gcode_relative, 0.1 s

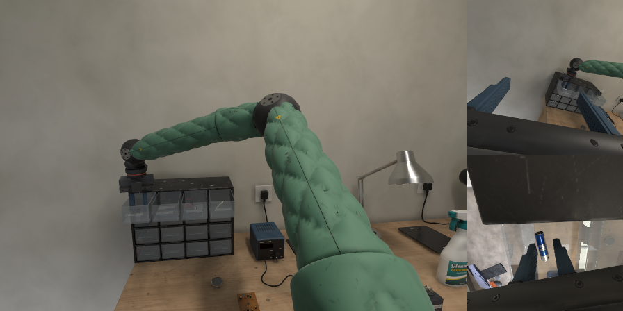R 858 -507 22, 2 -1 -100, -56 -83 0, 27. L 697 21 262, 65 -76 -7, -75 -65 11, 110. Camera 111 -87 363, 60 -78 -18, -79 -61 0

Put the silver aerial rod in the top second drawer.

T1 G91 G1 X-0.8 Y-0.5 Z17.1 A-0.5 B-0.7 C0.5 S27.0
T2 G91 G1 X0.0 Y0.1 Z0.0
